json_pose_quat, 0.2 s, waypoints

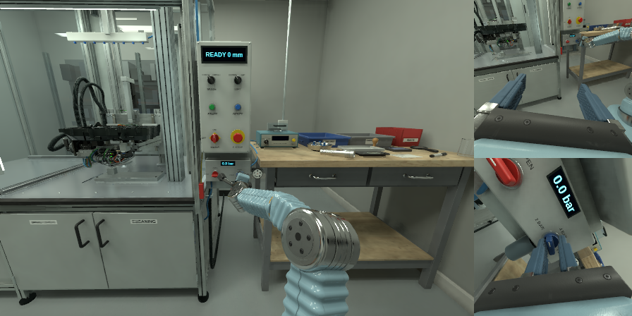R 563 -629 839, 70 -72 1, -25 -23 94, 23. L 367 310 883, 48 -87 -7, -85 -45 -26, 94. Camera 37 -67 1115, 68 -70 -24, -72 -70 0
{"right": {"position": [0.563, -0.629, 0.839], "rotation": [0.602, 0.689, 0.147, 0.377], "gripper": 0.023}, "left": {"position": [0.367, 0.310, 0.883], "rotation": [0.267, 0.575, -0.452, 0.628], "gripper": 0.094}}

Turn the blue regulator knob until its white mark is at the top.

{"right": {"gripper": 0.000}, "left": {"rotation": [0.267, 0.574, -0.452, 0.628]}}
